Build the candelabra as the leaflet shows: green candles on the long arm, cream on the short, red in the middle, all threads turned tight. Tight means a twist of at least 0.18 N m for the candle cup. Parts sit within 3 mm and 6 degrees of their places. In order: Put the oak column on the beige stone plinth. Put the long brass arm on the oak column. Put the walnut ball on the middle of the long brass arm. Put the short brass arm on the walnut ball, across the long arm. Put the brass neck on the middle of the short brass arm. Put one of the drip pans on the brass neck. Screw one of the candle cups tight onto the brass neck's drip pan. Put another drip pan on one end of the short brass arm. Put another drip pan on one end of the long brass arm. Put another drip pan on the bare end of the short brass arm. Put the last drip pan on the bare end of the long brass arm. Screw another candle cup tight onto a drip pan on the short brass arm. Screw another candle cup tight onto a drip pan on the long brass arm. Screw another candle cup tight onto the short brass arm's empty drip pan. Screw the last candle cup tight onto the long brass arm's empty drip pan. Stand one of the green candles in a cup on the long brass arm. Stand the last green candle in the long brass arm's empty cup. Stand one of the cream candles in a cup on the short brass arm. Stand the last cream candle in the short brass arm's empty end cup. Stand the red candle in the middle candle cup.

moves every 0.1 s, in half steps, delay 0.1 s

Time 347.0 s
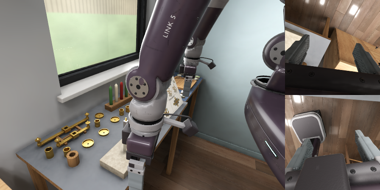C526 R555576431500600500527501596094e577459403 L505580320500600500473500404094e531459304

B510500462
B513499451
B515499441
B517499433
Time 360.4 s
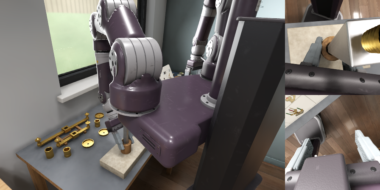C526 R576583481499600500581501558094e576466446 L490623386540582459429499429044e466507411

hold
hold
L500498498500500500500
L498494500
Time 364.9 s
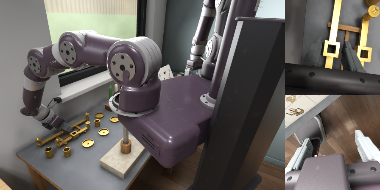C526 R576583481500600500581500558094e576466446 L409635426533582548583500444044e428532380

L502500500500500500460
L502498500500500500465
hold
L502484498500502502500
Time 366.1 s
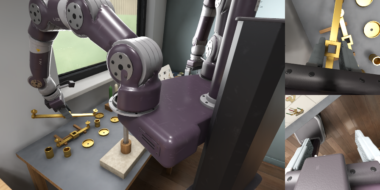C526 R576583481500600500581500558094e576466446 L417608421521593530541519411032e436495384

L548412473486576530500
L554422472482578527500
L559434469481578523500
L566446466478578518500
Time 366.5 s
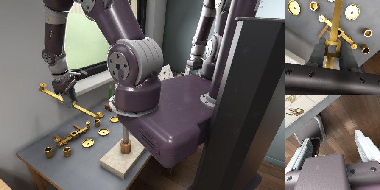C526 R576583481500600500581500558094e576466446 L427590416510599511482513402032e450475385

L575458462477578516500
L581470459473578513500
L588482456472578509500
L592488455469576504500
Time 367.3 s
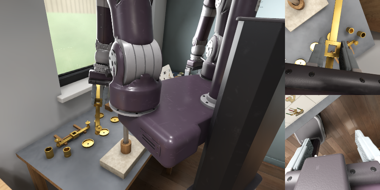C526 R576583481500600500581500558094e576466446 L462581398486595473404480479032e480462389

L597494452458570486500
L590498454459564482500
L577510460465554483500
L552512471474536487500
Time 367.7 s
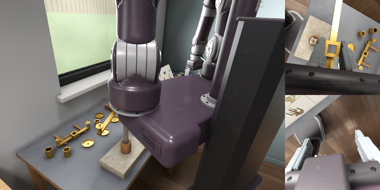C526 R576583481500600500581500558094e576466446 L481580389475586456406490534032e496464396

L523506484487516493500
hold
hold
hold
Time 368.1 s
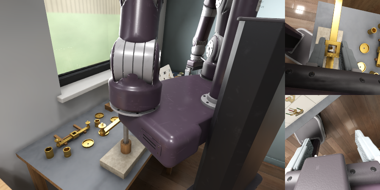C526 R576583481500600500581501558094e576466446 L488583385472582450413500549032e503468399

hold
hold
L501496496
Le501498515
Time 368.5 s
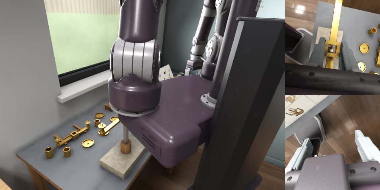C526 R576583481499600500581501558094e576466446 L488583385472582450413500549032e503468399

hold
hold
hold
L499510496498500500500
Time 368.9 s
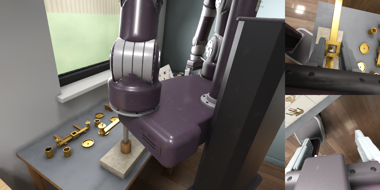C526 R576583481499600500581501558094e576466446 L488582385472582450413500549032e503467400

L497520495
L499522496498500502500
L500516498
L500514498
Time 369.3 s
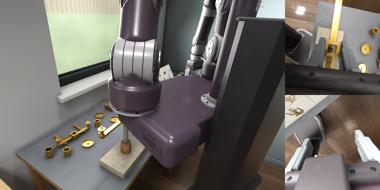C526 R576583481499600500581501558094e576466446 L487586385472581449413501549032e503471403

L500512498
L501510496
L500508498
L500504498
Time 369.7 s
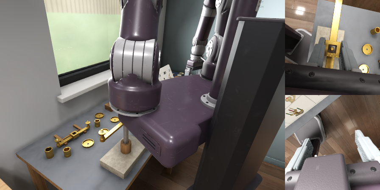C526 R576583481499600500581501558094e576466446 L488590385471581449413500549032e503474405

L500502498
hold
hold
hold
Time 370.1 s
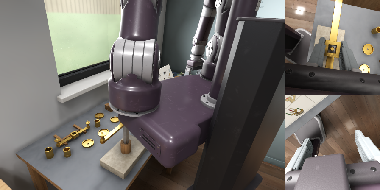C526 R576583481500600500581501558094e576466446 L488591385471581449413500549032e503475406

hold
hold
L499496496
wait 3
L499506496
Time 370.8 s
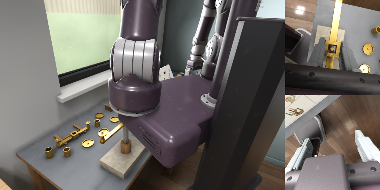C526 R576583481499600500581501558094e576466446 L488591385472581449413500549032e503475406

L499518496
L498540498
L498558498
L499568496
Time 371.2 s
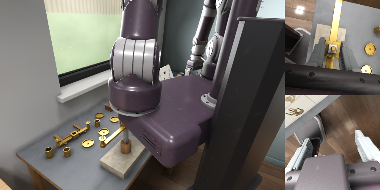C526 R576583481499600500581501558094e576466446 L488597385471581449413500549032e503480409

L499572496
L499568496
L499558496
L499538496
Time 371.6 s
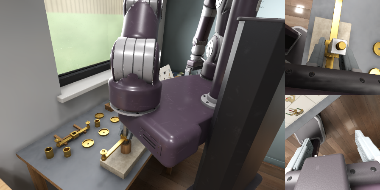C526 R576583481499600500581501558094e576466446 L487612385471581449413500549032e504494415

L499518496
L499506496
hold
hold
L499504496500500500510
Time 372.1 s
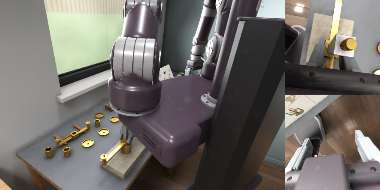C526 R576583481499600500581501558094e576466446 L487616385472581449413500549032e504500416

hold
hold
hold
R500492498 L502492502
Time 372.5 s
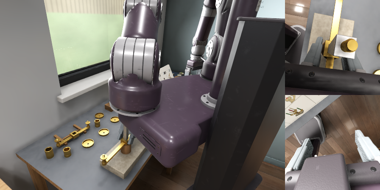C526 R576583481499600500581501558094e576466446 L487616385472581449413500549042e504500416

R500482498 L506478511
R499466496 L511458527502500498500
R499446496 L512440543507500497500
R501432496 L501436557514500492500
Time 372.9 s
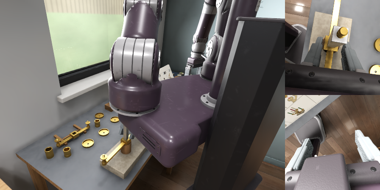C526 R576578481499600500581500558094e576464443 L489610389472582450413500549042e505495415

R500426498 L483442568523500486500
R499438496 L461452564530500483500
R499458496 L444464546532500482500
R498476498 L430480523532500482500
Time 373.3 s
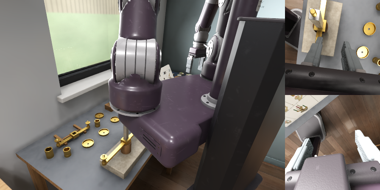C526 R576565481499600500581500558094e575456435 L484599402481592466413500549042e497480409

R500488498 L416492500534500482500
L411498485534500482500
L414498479532500484500
L430498482525500488500
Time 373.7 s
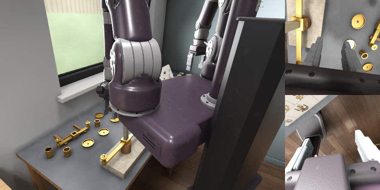C526 R576563481499600500581501558094e576455433 L468598403495599489413501549042e478472400

L452498487518500493500
L473498493511500496500
hold
hold
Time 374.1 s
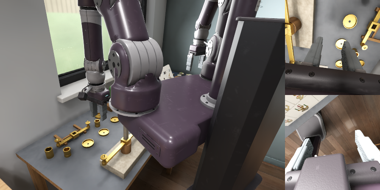C526 R576563481499600500581501558094e576455433 L459598401501600500413500549042e464471393

hold
hold
hold
hold
R498498498
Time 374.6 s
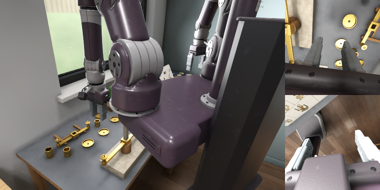C526 R576563481499600500581501558094e575455433 L459598401500600500413500549042e463471393

L500498498
R501496496
hold
hold
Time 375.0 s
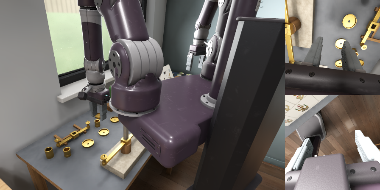C526 R576563481499600500581501558094e575455433 L459598401500600500413500549042e463471393

hold
B500498506
B500494515
B499489527
B499485538
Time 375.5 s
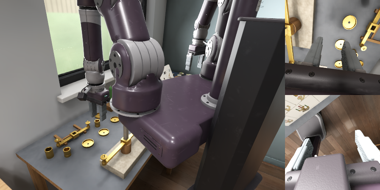C526 R574562482499600500580501560094e575455434 L458598400500600500412500548042e464471392

B498482548
B498478556
B499475564
B499472571
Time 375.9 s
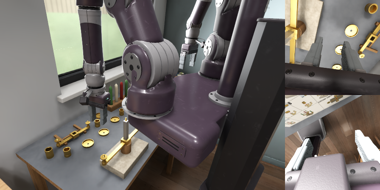C526 R565563489499600500571501570094e571455442 L461598392500600500407500535042e467471385

B499470576
B499469580
B499469582
B499469581
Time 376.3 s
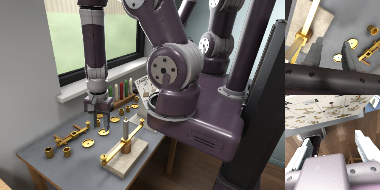C526 R546563498499600500554501584094e563455453 L466598380500600500401500514042e473471375

B499469579
B499470577
B498472572
B498475565
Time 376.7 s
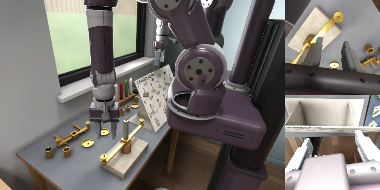C526 R525563502500600499533501594094e552455462 L474598369500600500400500491042e483471366

B499478558
B499481549
B499485539
B499489528
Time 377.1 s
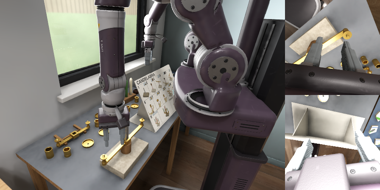C526 R509563502500600499516501599094e542455467 L482598362500600500404500474042e491471360

R502498496 B500493517
hold
hold
hold
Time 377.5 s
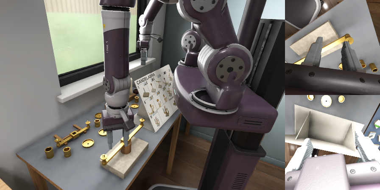C526 R504563502500600499511501599094e539455469 L485598361500600500405500468042e494471359

hold
hold
R500498512499514503466 L494498487491500501500
R496500528497530507500 L482498471485500502500
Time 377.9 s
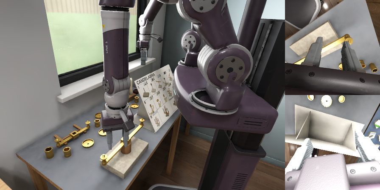C526 R504563501500600499511501599094e539455469 L485598360500600500405500468042e494471359

R490504550495552510500 L466496451486500499500
R487512564492572514500 L451496434489500497500
R484530563490582515500 L441498426496500498500
R485548556488586514500 L443498429504500500500
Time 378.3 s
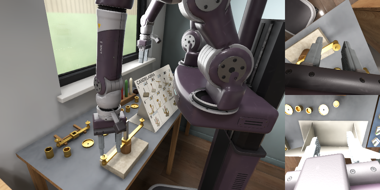C526 R502564511492600497545507589060e538458476 L478598351501600491405498469042e493472355

R488562549483586515500 L456498447512500500500
R491568547482586516500 L473498467515500502500
R493572546479586515500 L486498485
R491572547476586514500 L497498495504500502500
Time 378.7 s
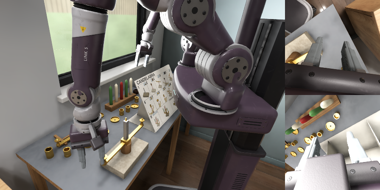C526 R498576522479598493587522545060e535467489 L468598340501600498405501469042e488473344

R488572547472584512500
R488572547469584511500
R489572544467582511500
R489570544465582512500
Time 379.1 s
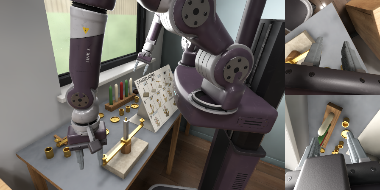C526 R495592533466594490593531481060e534482502 L468598340500600500405500469042e488473343

R490570546462580511500
R490570546459578509500
R488570547456578508500
R489570544457574507500
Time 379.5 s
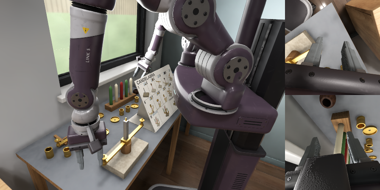C526 R493607542454588486564522426060e536500513 L468598340500600500405500468042e488473343

R492570533466556506500
R495564519477536505500
R497540507490518503500
R500514500
